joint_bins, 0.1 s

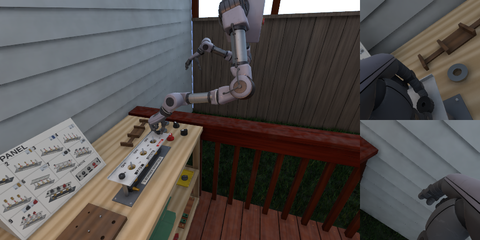R joints -13 21 129 14 -78 13, 399 -330 286, -1 0 -100, 100 0 -1, 96, tips 15 -12 123, 26 105 124, 5 106 125, -16 106 122, -40 102 103. L joints -23 28 102 12 -43 22, 361 432 130, -1 1 -100, -99 -17 1, 10, tips 14 -28 124, 22 -63 125, 5 -43 65, -12 -41 57, -27 -39 53. Torso joints 692. Base. Camera -87 1185 686, 33 -80 -49, -93 -36 -4

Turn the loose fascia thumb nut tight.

128 128 128 128 128 128 255 128 128 128 128 128 128 128 128 128 128 128 128 128 128 128 132 140 125 175 124 74 0 128 128 128 128 128 128 128 127 127 128 127 127 128 127 127 128 128 128 128
